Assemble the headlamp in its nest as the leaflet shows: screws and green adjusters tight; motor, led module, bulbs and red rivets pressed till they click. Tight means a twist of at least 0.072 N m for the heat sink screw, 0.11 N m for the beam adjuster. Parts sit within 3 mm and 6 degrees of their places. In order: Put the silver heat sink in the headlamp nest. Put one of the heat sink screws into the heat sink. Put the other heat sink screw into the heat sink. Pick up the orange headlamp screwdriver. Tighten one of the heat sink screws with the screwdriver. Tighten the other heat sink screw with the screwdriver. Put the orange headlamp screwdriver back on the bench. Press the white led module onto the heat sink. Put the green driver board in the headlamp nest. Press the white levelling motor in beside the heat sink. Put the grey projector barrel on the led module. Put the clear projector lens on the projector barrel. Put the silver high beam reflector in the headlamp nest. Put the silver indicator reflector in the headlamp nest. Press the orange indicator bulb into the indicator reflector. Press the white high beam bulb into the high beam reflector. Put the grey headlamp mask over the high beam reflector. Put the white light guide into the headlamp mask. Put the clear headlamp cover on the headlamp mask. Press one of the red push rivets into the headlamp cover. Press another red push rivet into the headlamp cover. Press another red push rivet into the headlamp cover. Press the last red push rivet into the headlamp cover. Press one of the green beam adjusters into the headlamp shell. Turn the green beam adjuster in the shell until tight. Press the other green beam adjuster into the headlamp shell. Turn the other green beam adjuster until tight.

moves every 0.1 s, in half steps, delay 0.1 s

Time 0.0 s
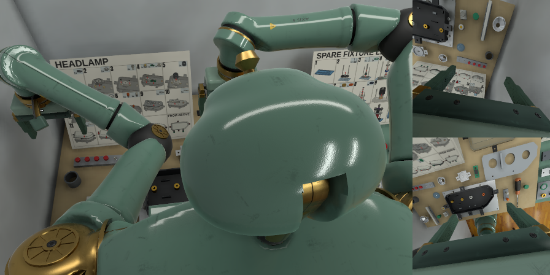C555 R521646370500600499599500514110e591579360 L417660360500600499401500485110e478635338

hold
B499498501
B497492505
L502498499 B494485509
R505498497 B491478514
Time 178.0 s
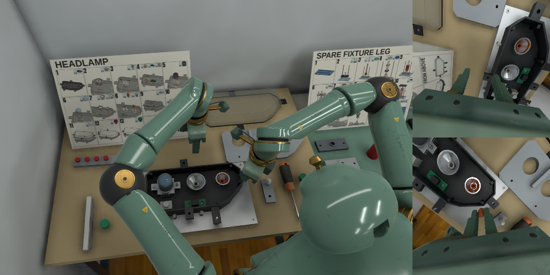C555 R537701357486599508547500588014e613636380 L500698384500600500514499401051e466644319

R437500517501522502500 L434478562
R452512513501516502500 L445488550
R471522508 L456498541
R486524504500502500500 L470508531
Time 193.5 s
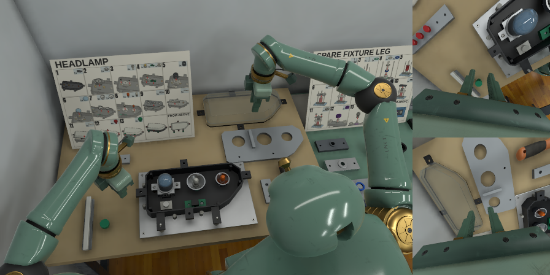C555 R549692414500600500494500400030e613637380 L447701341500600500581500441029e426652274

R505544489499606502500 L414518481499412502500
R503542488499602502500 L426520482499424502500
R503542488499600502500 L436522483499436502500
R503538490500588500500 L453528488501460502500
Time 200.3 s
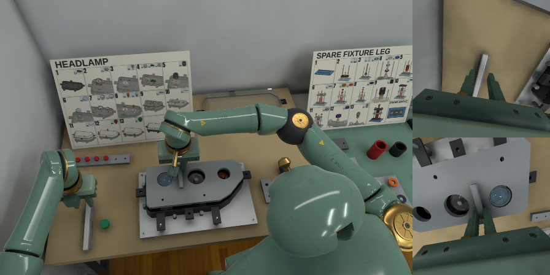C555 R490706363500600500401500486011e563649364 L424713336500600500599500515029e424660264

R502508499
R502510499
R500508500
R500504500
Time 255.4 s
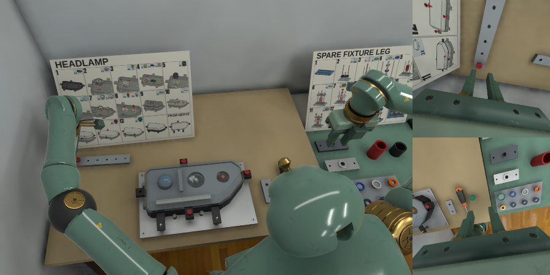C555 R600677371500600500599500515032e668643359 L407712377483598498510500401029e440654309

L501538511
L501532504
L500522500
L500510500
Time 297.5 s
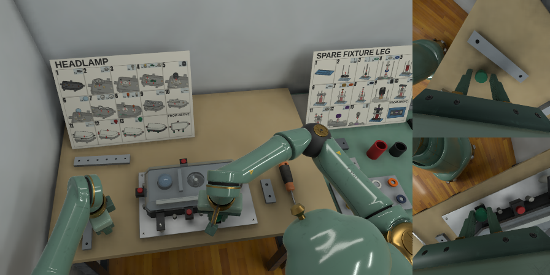C555 R519713328501600499400501506025e580665365 L438723326500600500446500584040e435668253

hold
hold
R501490498 L502492499
R501474498 L506480500500498500500
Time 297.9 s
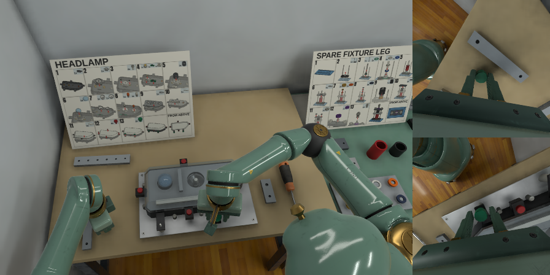C555 R518713328501600499400501508036e580665365 L438723326500600500446500584026e435668253

R510458503 L517468499500492500500
R522448509 L532460497500486500500
R542442521 L549454496500478500500
R563442533502498501500 L564452496500470500500
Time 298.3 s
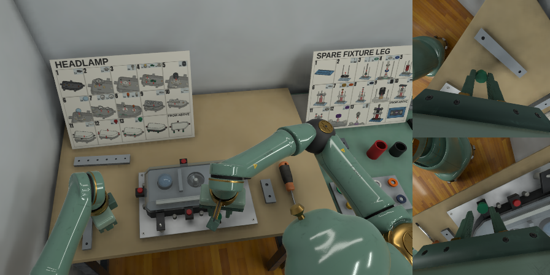C555 R520705329500600499400500508036e582660366 L442717325500600500441500581026e435666253

R579444544 L576450496500464500500
R590446550 L587448495500460500500
R593450551 L588452493500460500500
R590456550e597480510 L581460493501462498500
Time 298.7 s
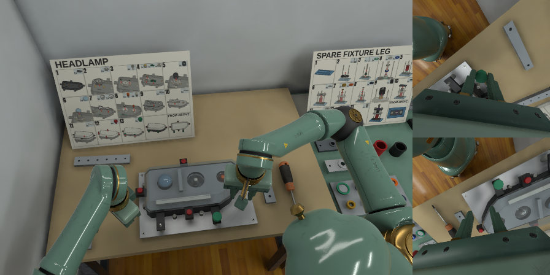C555 R536693338499600500400499507036e599652371 L458706324499600501422499563026e436663256

R582462545e594486505 L575468493501466498500
R573470541 L568476495499474498500
R563480533 L556490496498482499500
R552492528 L538508497500490500500
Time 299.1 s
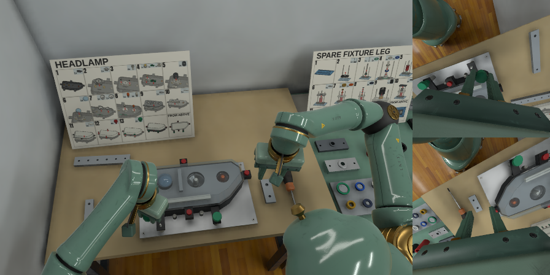C555 R554685348499600500400499507036e620649372 L474699323500600500409499541026e438661263

R537502522 L521518498
R521510513 L509518498
R509510505 L502512499
hold
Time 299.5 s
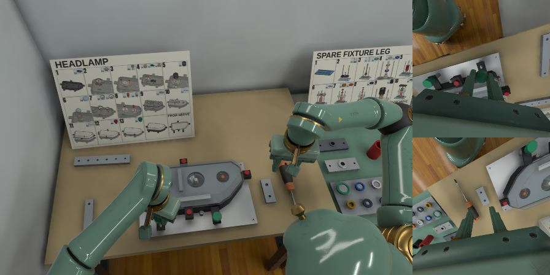C555 R562685353500600500400500507036e630649371 L480701322500600500407500537026e438663265

hold
hold
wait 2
L500510500
L500522500
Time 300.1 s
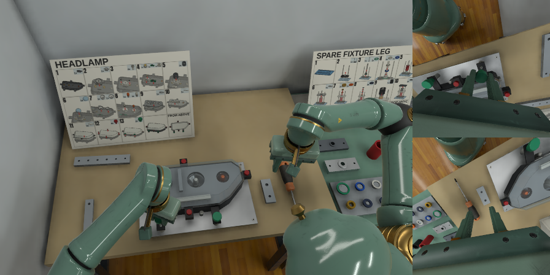C555 R563686353500600500400500507036e630650371 L480702322500600500407500537026e438664265

L500526500
L501522498500506500500
L501516498500544500500
L498510499500584500500
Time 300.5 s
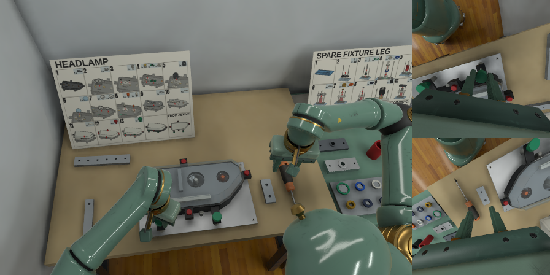C555 R563686353500600500400500507036e630650371 L480707323500600500408500539026e438667265

L498508499500602500500
L501508498498602499500
L500508500498586499500
L500506500500568500500
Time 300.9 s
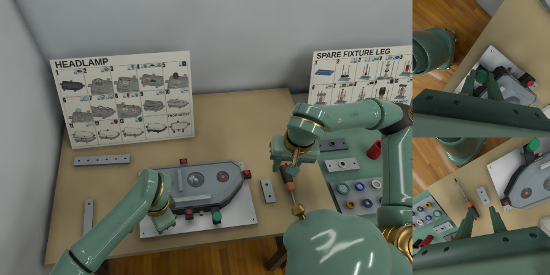C555 R563686353500600500400500507036e630650371 L479710323500600500455500589026e438664264

L500506500502560501500
L498506499502564501500
L498504499500584500500
L498504499500604500500
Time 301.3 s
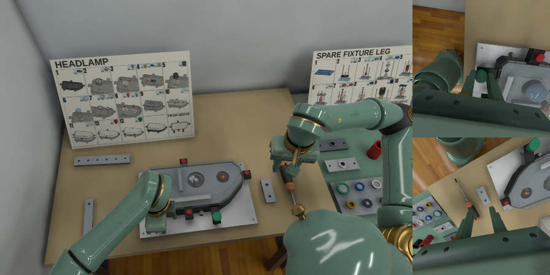C555 R563686353500600500400500507036e630649371 L480711323500600500504500600026e438662263

R500500500 L498504499498612499500
L500504500498616499500
L499504502498616499500
L499504502498616501500
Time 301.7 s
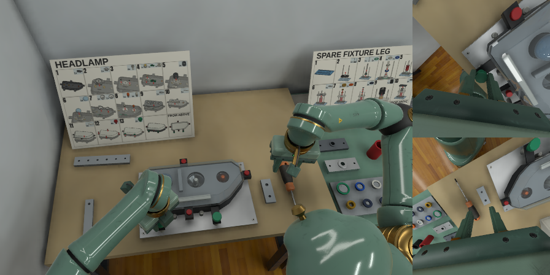C555 R563686353500600500400500507036e630650371 L480711323501600500576499565026e438659263

L498504501499616502500
L500504500500616500500
L500504500498616501500
L499504502498618501500
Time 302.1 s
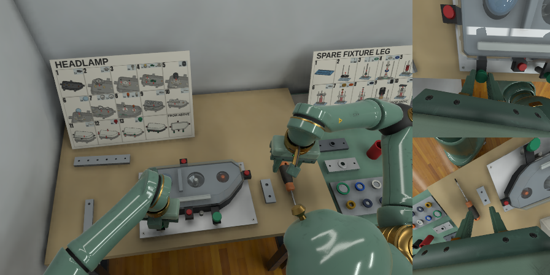C555 R563686353500600500400500507036e630650371 L480711322501600500599499484026e438655262

L499504502498618499500
L500504500500616500500
L500504500498616499500
L500504500498616499500
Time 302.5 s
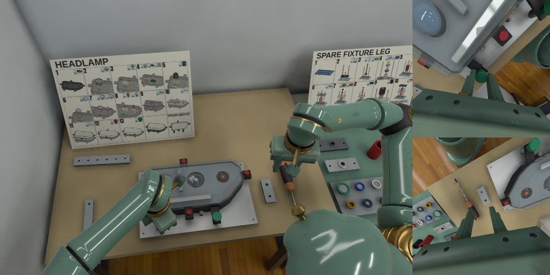C555 R563686353500600500400500507036e630650371 L480711322500600500550500413026e439651262

L500504500498616499500
L500502500498616499500
L500502500498618499500
L500502500498616501500
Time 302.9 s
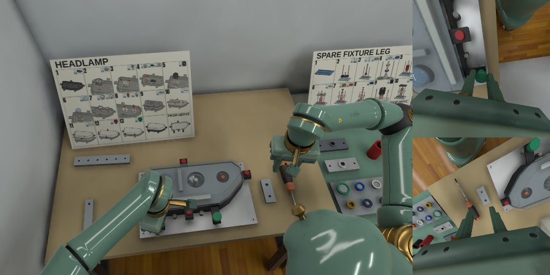C555 R563686353500600500400500507036e630650371 L480711323500600501455501411026e440648262

L500502500498618501500
L500502500498608501500
L500502500498566501500
hold
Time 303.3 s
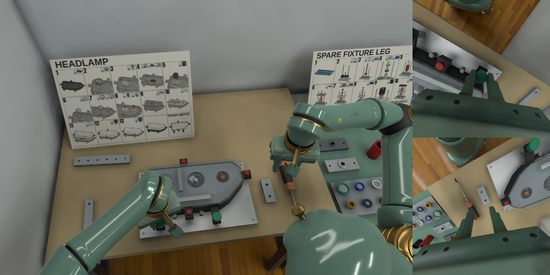C555 R563686353500600500400500507036e630650371 L480711323501600501406501465026e440647261

hold
hold
L500500500500500500500
hold
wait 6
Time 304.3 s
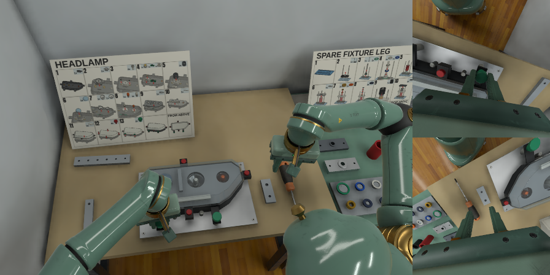C555 R563686353500600500400500507036e630650371 L480711323501600501403501475025e440646262

L500500500500500500515
L500500500500500500510
L501498498
hold
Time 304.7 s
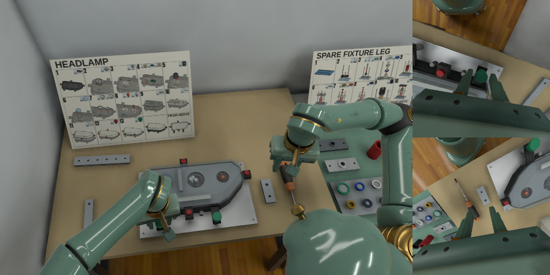C555 R563686353500600500400500507036e630650371 L480711323501600501403501475035e440646262

L501498498499490502500
L500500500499448502500
L500500500499406502500
L500498500500388500500
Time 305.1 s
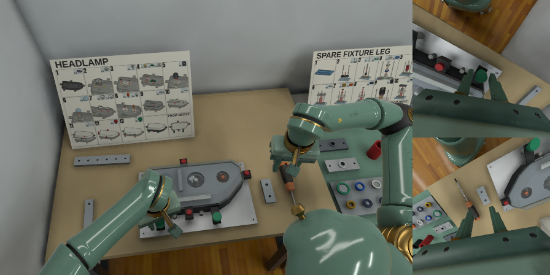C555 R563686353500600500400500507036e630650371 L480711323500600500413500450035e440647262

L501498498502384501500
L501500498502386501500
L502500499502386501500
L502500501502386501500
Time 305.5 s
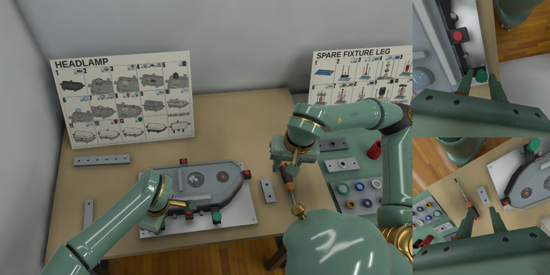C555 R563686353500600500400500507036e630650371 L480711323500600500492500400035e440650263

L500500500502384501500
L498498499502386501500
L501498498502386501500
L501500498502386501500e498508499
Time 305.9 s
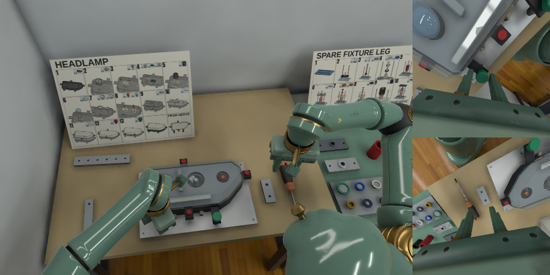C555 R563686353500600500400500507036e630650371 L479711323500600500563500423035e439653263

L501500498502386501500
L500498500502386501500
L500500500502386501500
L501500498500386500500
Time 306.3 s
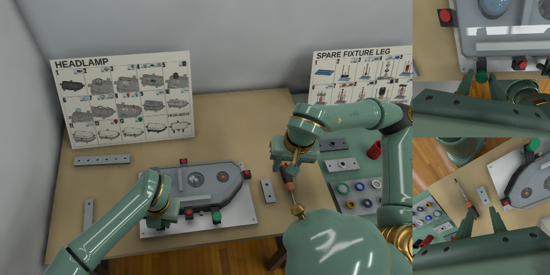C555 R563686353500600500400500507036e630650371 L479711323500600500600500498035e438655263

L501500498500386500500
L502500499502384501500
L502498499502386501500
L501498498502384501500
